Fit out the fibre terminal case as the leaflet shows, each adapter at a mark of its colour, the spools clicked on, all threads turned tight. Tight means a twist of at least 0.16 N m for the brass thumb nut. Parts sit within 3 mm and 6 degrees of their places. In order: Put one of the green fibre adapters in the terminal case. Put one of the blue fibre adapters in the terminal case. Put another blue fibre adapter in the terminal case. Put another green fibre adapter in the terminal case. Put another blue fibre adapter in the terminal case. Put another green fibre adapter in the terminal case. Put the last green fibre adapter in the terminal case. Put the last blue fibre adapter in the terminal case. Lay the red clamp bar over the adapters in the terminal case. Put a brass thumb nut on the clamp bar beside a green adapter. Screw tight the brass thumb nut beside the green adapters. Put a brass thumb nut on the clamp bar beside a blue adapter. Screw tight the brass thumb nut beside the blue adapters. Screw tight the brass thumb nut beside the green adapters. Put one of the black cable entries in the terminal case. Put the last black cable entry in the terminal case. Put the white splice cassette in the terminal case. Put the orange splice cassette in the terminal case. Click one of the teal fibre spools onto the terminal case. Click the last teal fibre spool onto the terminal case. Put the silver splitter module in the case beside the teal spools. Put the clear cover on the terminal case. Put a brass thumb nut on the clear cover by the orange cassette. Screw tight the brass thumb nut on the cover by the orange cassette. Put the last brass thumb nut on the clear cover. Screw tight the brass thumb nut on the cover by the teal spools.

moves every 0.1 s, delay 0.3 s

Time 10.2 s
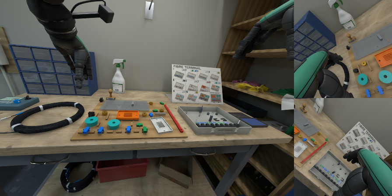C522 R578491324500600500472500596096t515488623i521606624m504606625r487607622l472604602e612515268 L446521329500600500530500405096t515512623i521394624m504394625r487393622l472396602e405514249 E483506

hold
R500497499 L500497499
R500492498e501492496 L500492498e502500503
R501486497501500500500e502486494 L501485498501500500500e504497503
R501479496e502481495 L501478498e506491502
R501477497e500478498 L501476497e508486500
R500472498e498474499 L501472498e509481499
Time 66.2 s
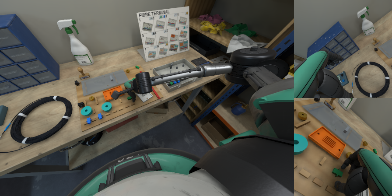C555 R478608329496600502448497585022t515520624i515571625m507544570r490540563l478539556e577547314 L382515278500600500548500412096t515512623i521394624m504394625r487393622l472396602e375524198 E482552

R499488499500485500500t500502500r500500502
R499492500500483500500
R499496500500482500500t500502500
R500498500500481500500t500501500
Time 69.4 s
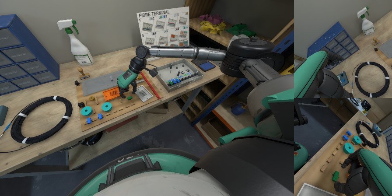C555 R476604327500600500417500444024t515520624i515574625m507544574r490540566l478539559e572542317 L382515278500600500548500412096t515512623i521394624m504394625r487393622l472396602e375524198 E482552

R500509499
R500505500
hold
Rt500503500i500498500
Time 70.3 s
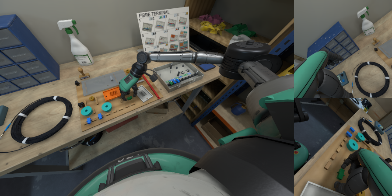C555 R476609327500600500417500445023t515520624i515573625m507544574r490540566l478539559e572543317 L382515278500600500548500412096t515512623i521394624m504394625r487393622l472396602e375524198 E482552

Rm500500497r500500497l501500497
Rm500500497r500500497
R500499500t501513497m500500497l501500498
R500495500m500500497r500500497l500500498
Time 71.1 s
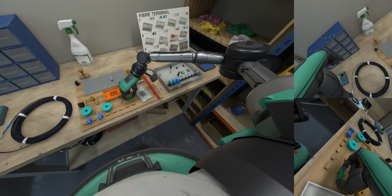C555 R476608327500600500417500444010t515529624i515564624m507544568r490540561l479540555e572543317 L382515278500600500548500412096t515512623i521394624m504394625r487393622l472396602e375524198 E482552

Rm500500497l500501498
hold
Rm500501498r500501499l500501498
R501498500
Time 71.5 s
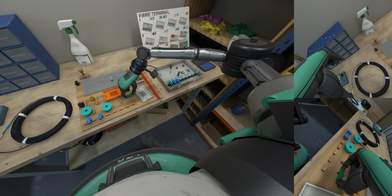C555 R476604327500600500417500444010t515529624i515564624m507544566r490540558l478540553e572542317 L382515278500600500548500412096t515512623i521394624m504394625r487393622l472396602e375524198 E482552

R506488502500503500500
R513478506501508501500r500502499
R522479509502513501500
R528487512502517501500e534488486
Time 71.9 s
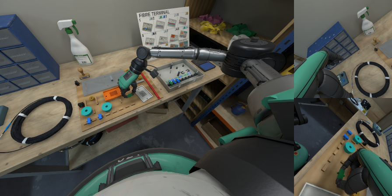C555 R476604327500600500417500444010t515529624i515564625m507545563r490541556l478541551e573542317 L382515278500600500548500412096t515512623i521394624m504394625r487393622l472396602e375524198 E482552

R531494513502519501500e535490483
R532498514502519501500e534493481
R532500514502519501500e531495480
R531500514502519501500
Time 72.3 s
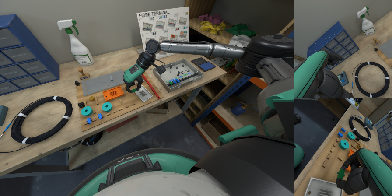C555 R484596331499600503409500459010t515529624i515564625m507545563r490543556l478542551e583537314 L382515278500600500548500412096t515512623i521394624m504394625r487393622l472396602e375524198 E482552

R531499513503519500500
R531500513503519500500
R531500514503519500500
R531500514502519500500
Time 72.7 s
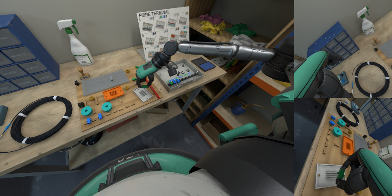C555 R496596336498600506401499483010t515529624i515564625m507545563r490543556l478542551e597535305 L382515278500600500548500412096t515512623i521394624m504394625r487393622l472396602e375524198 E482552

R531500514502519499500
R530500513503519499500
R530500514503519499500
R530500514503519499500
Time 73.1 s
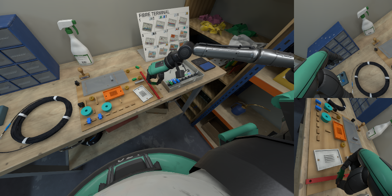C555 R509596343500599510401499511010t515529624i515564625m507545563r490543556l478542551e606534297 L382515278500600500548500412096t515512623i521394624m504394625r487393622l472396602e375524198 E482552

R531500514502519499500
R531500514502519498500
R531500514502520498500
R530500514503520498500
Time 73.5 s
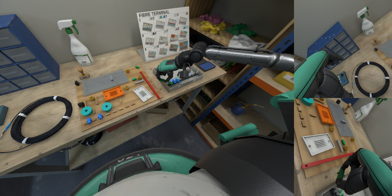C555 R521596349504599514407498538010t515529624i515564625m507545563r490543556l478542551e613533289 L382515278500600500548500412096t515512623i521394624m504394625r487393622l472396602e375524198 E482552

R530501514503519498500
R530501515502519498500
R530503515502519497500
R530507514502519497500
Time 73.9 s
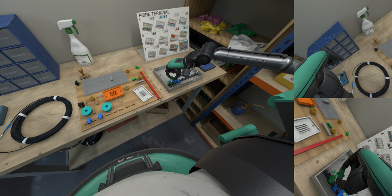C555 R535596355509598515422498562010t515529624i515564625m507545563r490543556l478542551e616532283 L382515278500600500548500412096t515512623i521394624m504394625r487393622l472396602e375524198 E482552

R524515511501515498500
R516520508501510499500
R508514504501505499500
R503505501500502499500
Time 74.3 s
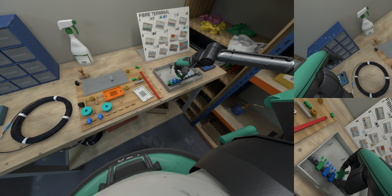C555 R549597362517597515444497583010t515529624i515564625m507545563r490543556l478542551e617532281 L382515278500600500548500412096t515512623i521394624m504394625r487393622l472396602e375524198 E482552

hold
hold
R500503500501500500500
R500506500
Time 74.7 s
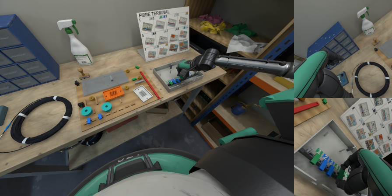C555 R553603364519597513453497588010t515529624i515564625m507545563r490543556l478542551e617533281 L382515278500600500548500412096t515512623i521394624m504394625r487393622l472396602e375524198 E482552

R500506500
R500503500
R500502501
hold
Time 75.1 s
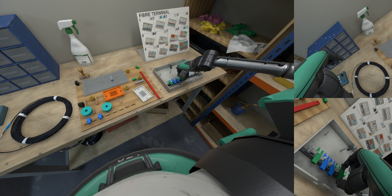C555 R554604365520597514453497588010t515529624i515564625m507545563r490543556l478542551e617533282 L382515278500600500548500412096t515512623i521394624m504394625r487393622l472396602e375524198 E482552

hold
R500500500
R500501499500501501500
hold
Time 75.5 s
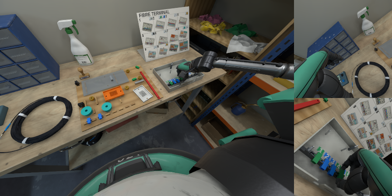C555 R554605365520597514453497588010t515529624i515564625m507545563r490543556l478542551e616534282 L382515278500600500548500412096t515512623i521394624m504394625r487393622l472396602e375524198 E482552

R501500499499500503500
R500500500498500505500
R501501501496500507500
R501501502495500509500
R501500501496500508500
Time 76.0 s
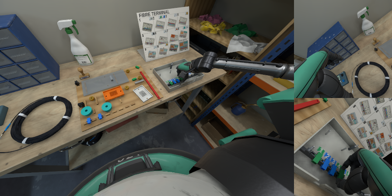C555 R554605365519597514454496589010t515529624i515564625m507545563r490543556l478542551e617533282 L382515278500600500548500412096t515512623i521394624m504394625r487393622l472396602e375524198 E482552

R501500500497500506500
R501502500498500505500
R501503501497500506500
R502504501497500507500
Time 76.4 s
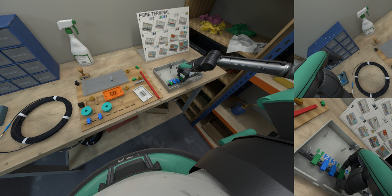C555 R554606365507599507454497589010t514529624i515564625m507545563r490543556l478542551e617533281 L382515278500600500548500412096t515512623i521394624m504394625r487393622l472396602e375524198 E482552

R502504501497500506500
R501502501498500504500
hold
hold
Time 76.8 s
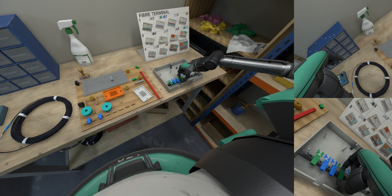C555 R554607365499600503454497589010t514529624i515563625m507545563r490543556l478542551e618533280 L382515278500600500548500412096t515512623i521394624m504394625r487393622l472396602e375524198 E482552

hold
R500500500t501507498i501493498
Rt500499500i500499500
Ri500501500
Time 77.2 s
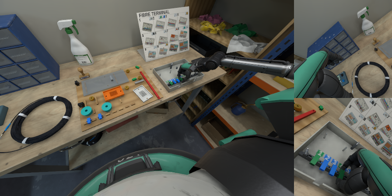C555 R554608365495600501454497589010t515529624i515563625m507545563r490543556l478542551e618533280 L382515278500600500548500412096t515512623i521394624m504394625r487393622l472396602e375524198 E482552

Rt500499500i500502500
Rt500499500i500502500
Rt500498500i500503500
Rt500497500
